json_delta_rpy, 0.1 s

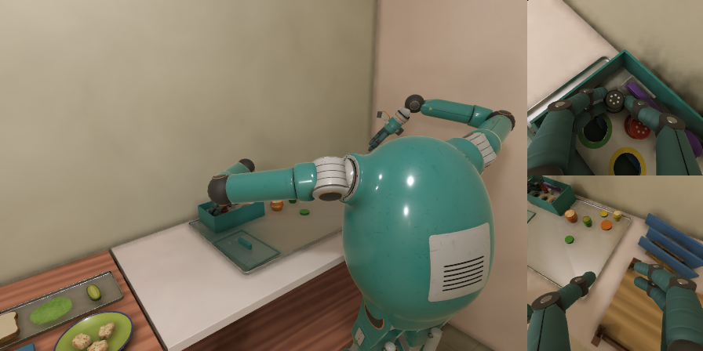R 476 -192 255, 41 49 -77, 76 -65 0, 53, tips 0 -36 145, 12 34 147, -12 35 147. L 526 505 66, 28 55 -78, 90 -44 1, 21, tips 0 20 145, 12 -18 146, -12 -18 146. Base. Camera -783 638 689, 90 -24 -35, -28 -96 -6

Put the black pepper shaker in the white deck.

{"left": {"grip": 0.14, "thumb": {"thumb_x": 0.0, "thumb_y": 3.1, "thumb_z": 1.0}, "index": {"index_x": 0.0, "index_y": -2.0, "index_z": 0.5}, "middle": {"middle_x": 0.0, "middle_y": -2.9, "middle_z": 0.9}}}
